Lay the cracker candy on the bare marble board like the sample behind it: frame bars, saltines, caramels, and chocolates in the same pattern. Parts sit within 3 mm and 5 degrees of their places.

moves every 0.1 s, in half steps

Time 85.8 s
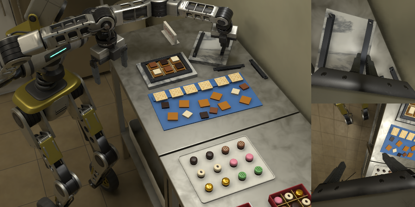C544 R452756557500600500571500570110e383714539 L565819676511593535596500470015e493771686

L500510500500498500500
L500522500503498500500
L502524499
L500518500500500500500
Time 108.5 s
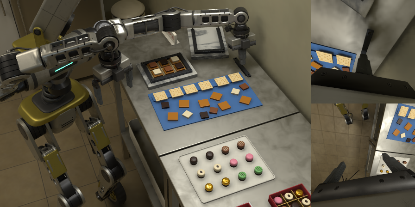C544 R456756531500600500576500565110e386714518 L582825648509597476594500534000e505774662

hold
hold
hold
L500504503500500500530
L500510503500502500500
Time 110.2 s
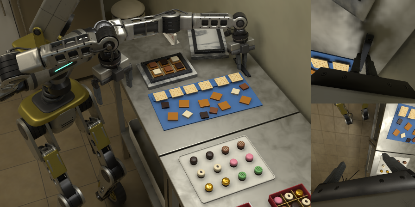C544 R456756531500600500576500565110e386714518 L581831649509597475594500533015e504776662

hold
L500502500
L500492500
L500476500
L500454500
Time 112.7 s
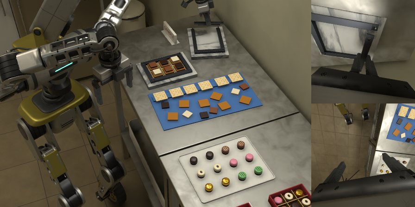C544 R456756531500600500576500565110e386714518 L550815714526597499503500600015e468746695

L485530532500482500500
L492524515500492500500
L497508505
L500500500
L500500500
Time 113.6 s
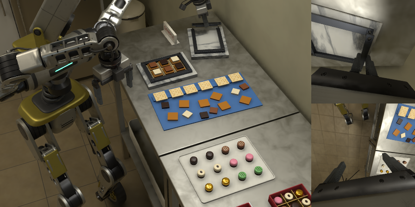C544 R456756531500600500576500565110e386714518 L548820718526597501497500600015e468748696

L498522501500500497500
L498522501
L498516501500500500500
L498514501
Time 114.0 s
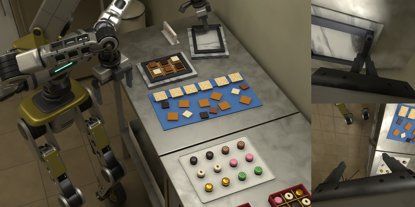C544 R456756530500600500576500565110e386714518 L548823718527596501497500600015e468749696

L498518501
L500522500
L503524500
L500526500
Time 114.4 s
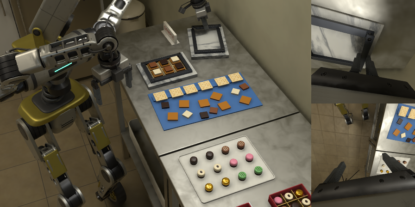C544 R456756530500600500576500565110e386714518 L548824718528596501497500600016e468749696

L500524500
hold
hold
L500508500500500503500
L500494500500500500500
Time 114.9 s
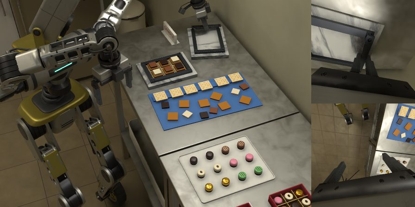C544 R456756531500600500576500565110e386714518 L548824718528596501497500600015e467749697

L500482500
L499474498500500503500
L499482498
hold
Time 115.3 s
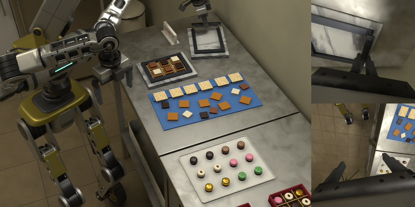C544 R456756531500600500576500565110e386714518 L548820717527596501497500600015e467748696

L501498502
hold
hold
hold
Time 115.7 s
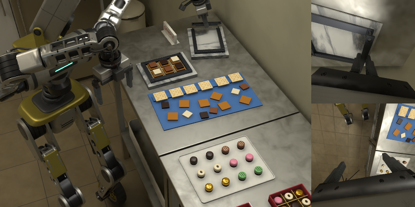C544 R456756531500600500576500565110e386714518 L548820718527596501497500600015e467748696

L496512501e499494498
L491520502500500497500
L494520500
L497514500
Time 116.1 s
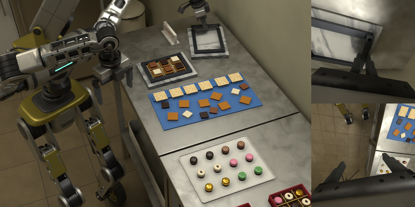C544 R456756531500600500576500565110e386714518 L547824718528596501497500600015e466748697

L500512500
L500512500
L500512500
L501510502
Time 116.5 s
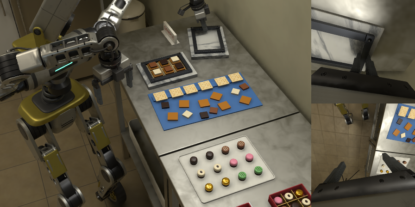C544 R456756531500600500576500565110e386714518 L547826718528596500497500600015e467749697

hold
hold
hold
L500504500500500500510
L500504500500500500504
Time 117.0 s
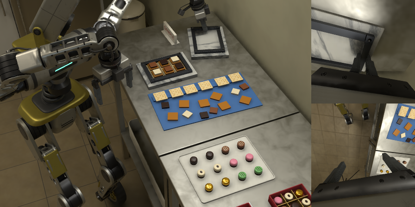C544 R456756531500600500576500565110e386714518 L547826718527596500497500600025e467749697

hold
L500504500
L500490500
L500468500
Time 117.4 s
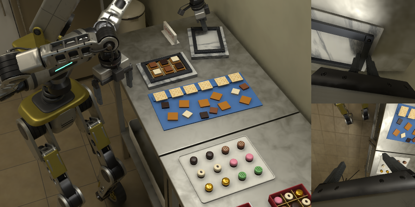C544 R456756531500600500576500565110e386714518 L547825718528596501497500600019e467749697

L500442500
L500424500
L500424500
L500434500
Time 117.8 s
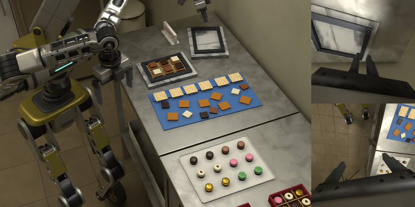C544 R456756531500600500576500565110e386714518 L547813718528596501497500600019e464743696

L500456500
L500482500
hold
hold
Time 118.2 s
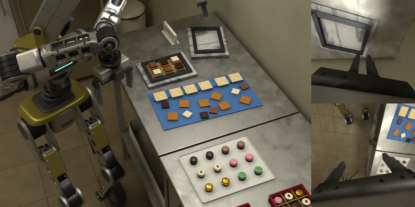C544 R456756531500600500576500565110e386714518 L547805718528596501497500600019e464742696

hold
B500500501
B500500510
B500500527
L498500504 B500500545
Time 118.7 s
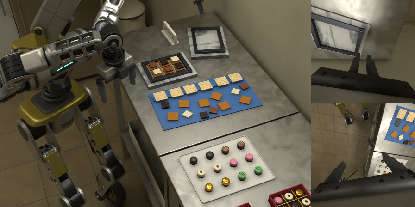C544 R460756534500600500573500569110e389714518 L540805726527596502492500600019e460742698

R501500504 B500500555
L497500503 B500500556
B500500549
B500500536
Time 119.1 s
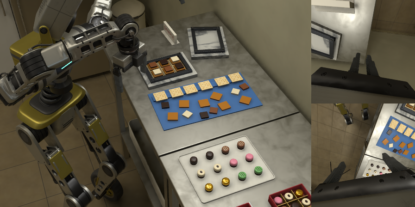C544 R470756548500600500561500579110e404714520 L518805750527596506476500597019e444742709

L503500497 B500500517
R500500497 L505500496
hold
hold
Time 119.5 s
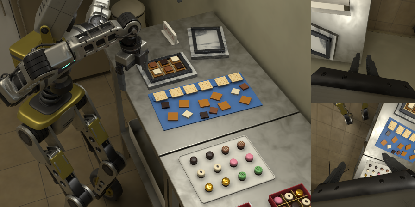C544 R471756549500600500560500580110e406714520 L517805751527596507474500597019e441742711

hold
L508502475498500501539
L517506449500500503500
L524508427500500506500
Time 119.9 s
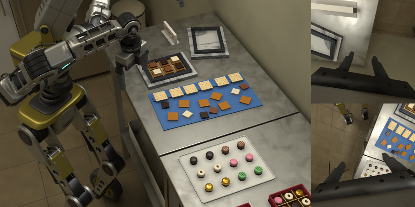C544 R471756549500600500560500580110e406714520 L518806746526596507474500597054e441740710

L528508413498498507500
L531510404
L533510403498500504500
L530510403497500505500
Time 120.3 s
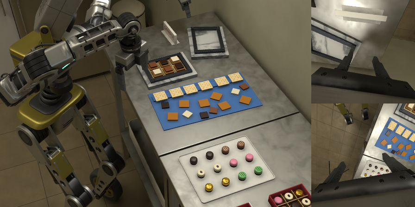C544 R471756549500600500560500580110e406714520 L525807726522597506474500596058e445736708

L530510403498500507500
L531510404498500507500e541490483
L530510403497498505500
L531510404497498505500
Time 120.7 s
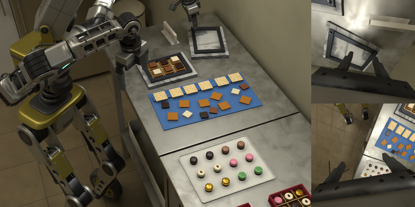C544 R471756549500600500560500580110e406714520 L532810701516599505472500596058e454734704

L531510404497500505500
L530510403498500507500
L530510403498500507500
L533510403497500505500
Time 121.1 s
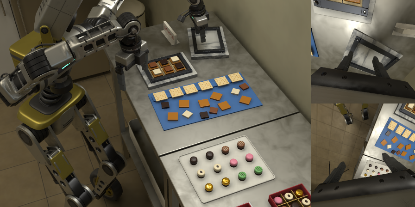C544 R471756549500600500560500580110e406714520 L538812683512599504472500596058e465739701

L531508407498500504500
L525506425498500504500
L518504442
L516504452498500501500
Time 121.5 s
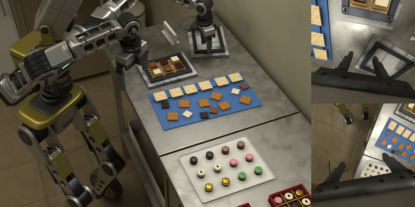C544 R471756549500600500559500580110e406714520 L544814664508600503472500596058e476750698

L516502454498498501500e532508475
L519504449497498503500e533456456
L523504435497500503500e539438438
L523506425498500504500
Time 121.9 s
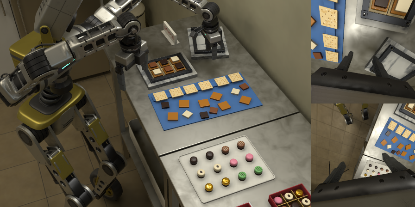C544 R471756549500600500559500580110e406714520 L548815652506600502471500596058e483745689

L526508417498500504500
L529510409497500505500
L530512406497500505500
L528518413498500504500
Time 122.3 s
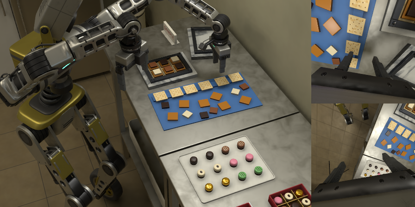C544 R471756549500600500560500580110e406714520 L554817632501600500471500596058e494740670

L520528441500500503500
L509534468498500501500
L504524489
L503508497
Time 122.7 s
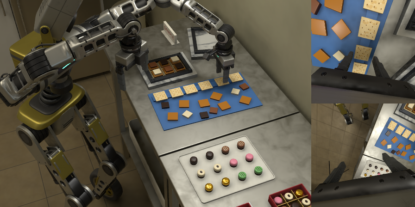C544 R471756549500600500559500580110e406714520 L557823625500600500471500596058e498743660

L502500499500500500500
L500500500
hold
hold
hold
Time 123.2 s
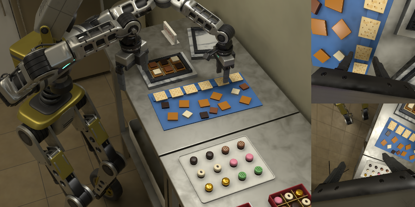C544 R471756549500600500559500580110e406714520 L557823625500600500471500596058e498743660

L497510500
L497520500
L500524500
L502520499
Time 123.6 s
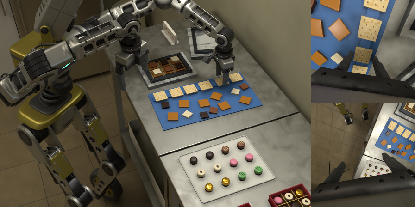C544 R471756549500600500559500580110e406714520 L556827625500600500471500596058e499745660

L500514500
L500508500
hold
hold
hold
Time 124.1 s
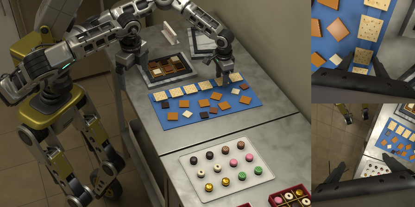C544 R471756549500600500560500580110e406714520 L556828625500600500471500596058e499746659

L500500500500500500496
hold
L500500500500500500496
hold
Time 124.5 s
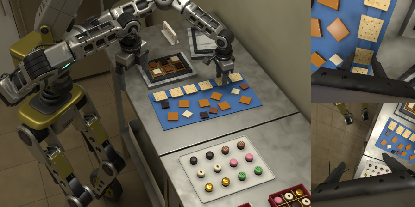C544 R471756549500600500560500580110e406714520 L556828625500600500471500596050e499746659

L500500500500500500496
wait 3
L500494500500500500496
L500482500
L497466505500502500500
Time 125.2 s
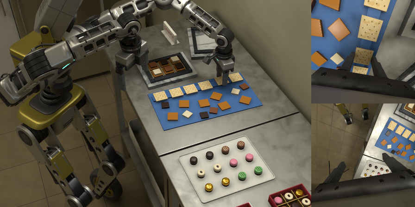C544 R471756549500600500559500580110e406714520 L557826625500600500471500596049e499745660

L495450515
L492450536500504500500
L484470567500508500500
L476488592500512500500
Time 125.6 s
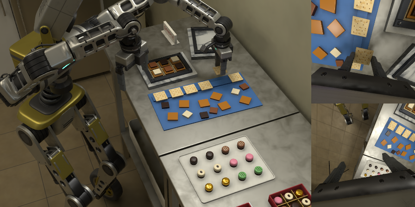C544 R471756549500600500559500580110e406714520 L555818631500600500474500596049e495741669

L476498600501512502500
L474500599501512502500
L474500599501512502500
L476500595500512500500
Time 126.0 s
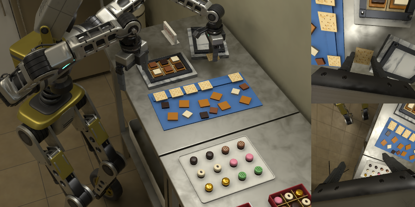C544 R471756549500600500559500580110e406714520 L550817653500600500483500598049e486747687

L478502585500512500500
L482502577501510502500e466606553
L482500574503510500500e471648533
L481502579503510500500e476632512
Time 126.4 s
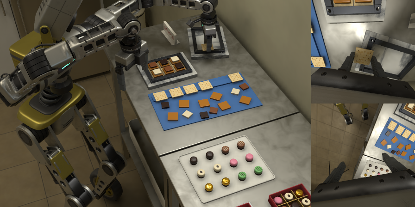C544 R471756549500600500560500580110e406714520 L545817673501600499492501600049e478771699

L480508575501508502500
L483518560
L488520542503502500500
L494512521
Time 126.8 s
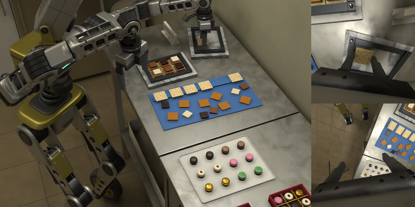C544 R471756549500600500560500580110e406714520 L541820685500600499497501600049e473785699

L498504507
hold
hold
hold
L501510502
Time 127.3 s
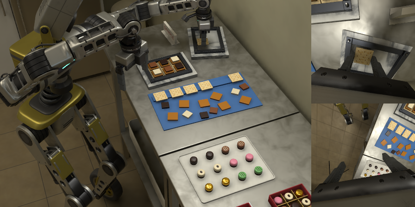C544 R471756549500600500560500580110e406714520 L541821686500600500497500600049e473785700

L501520502
L500526500
L500524500
L500516500
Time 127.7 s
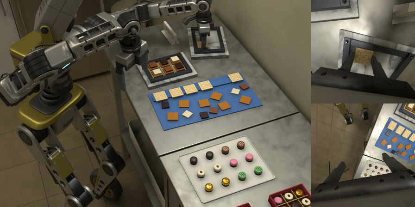C544 R471756549500600500559500580110e406714520 L541825686500600500497500600049e472787699

L500508500
hold
hold
L500502500500500500510
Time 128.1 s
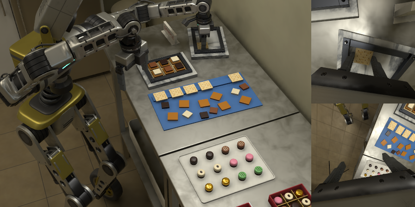C544 R471756549500600500559500580110e406714520 L541826686500600500497500600049e472788699

L500502500500500500509
L500500500
hold
L500498500497500500500
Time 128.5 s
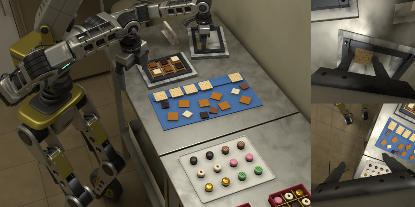C544 R471756549500600500559500580110e406714520 L541826686500600500497500600058e472788699

L500496500486500499500
L500492500473500499500
L500490500473500499500e494502502
L500494497479500500500e497492505
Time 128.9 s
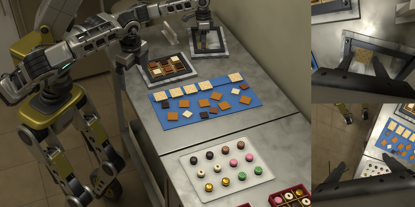C544 R471756549500600500559500580110e406714520 L541825686500599483497517598058e471789699

L501496492487500500500
L501500486
L501500483
L500500484
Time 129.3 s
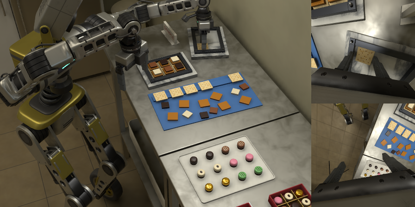C544 R471756549500600500560500580110e406714520 L541825683500598479497521598058e471789699

L499500490
L499500493
hold
hold
hold
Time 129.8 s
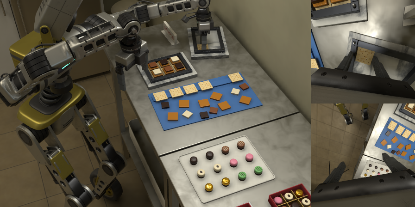C544 R471756549500600500560500580110e406714520 L541825682500598479497521598058e471789699

L500490503
L500476503
L500464484502498499500
L500460460504496499500
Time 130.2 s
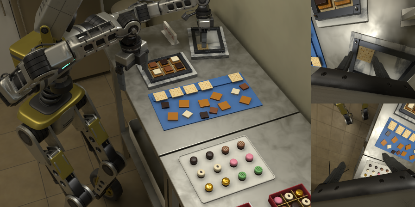C544 R471756549500600500559500580110e406714520 L541821682500598479497521598058e472787699

L498474430507492502500e511472501
L498492409510490502500e516462500
L496500400508488501500e523448496
L498498399508488501500
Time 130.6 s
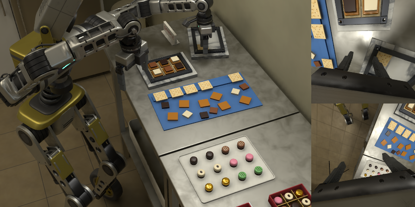C544 R471756549500600500559500580110e406714520 L541817663502599486489514598058e476779699

L496500413507490502500e524360488
L495500427506488500500e528364468
L498502425506488500500
L500502411506490500500
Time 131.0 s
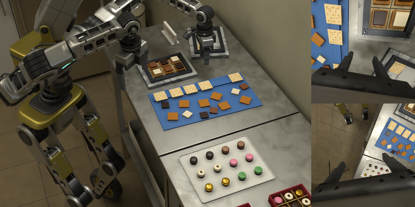C544 R471756549500600500559500580110e406714520 L540817645502600493481507598058e482751692

L497504402507490502500
L498504399507488502500
L498510409507490502500
L498524436504494502500
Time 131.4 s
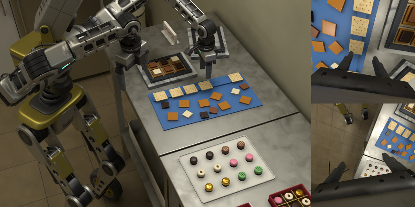C544 R471756549500600500560500580110e406714520 L539818624500600499473501596058e491738673

L498532464501496502500
L500522484
hold
hold
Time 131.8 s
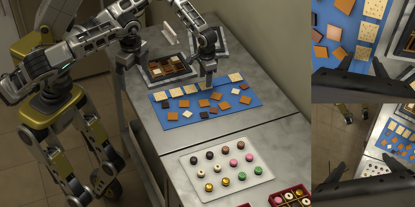C544 R471756549500600500559500580110e406714520 L539823619500600500471500596058e494739668

hold
hold
L502510499
L500520497
L500524497
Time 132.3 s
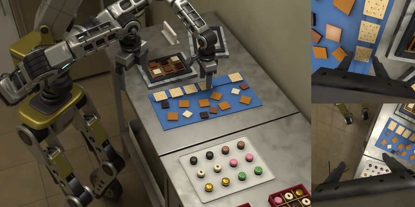C544 R471756549500600500559500580110e406714520 L539825619500600500471500596058e495739667

L500520500
L500514500
L500508500
hold
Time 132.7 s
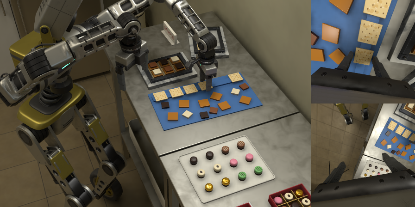C544 R471756549500600500560500580110e406714520 L539828619500600500471500596058e495741666

hold
L500500500500500500496
hold
L500500500500500500496
